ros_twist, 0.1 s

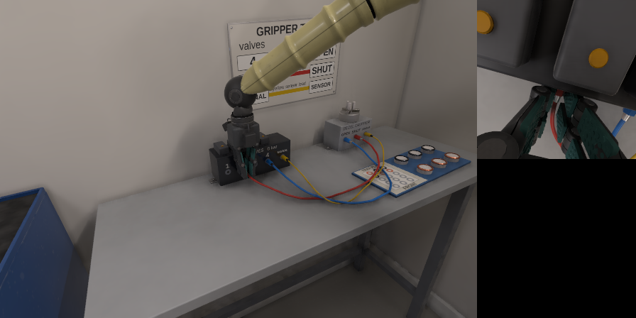R 846 -108 936, -1 1 -100, -38 -92 0, 13. Base. Camera 378 364 1311, 65 -62 -45, -71 -70 -8

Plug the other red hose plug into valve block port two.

twist: {linear: {x: -0.003, y: 0.001, z: -0.003}, angular: {x: 0.00, y: 0.00, z: 0.00}}
gripper: {position: 0.000}
cmd_vel: {linear: {x: 0.000, y: 0.000}, angular: {z: 0.00}}
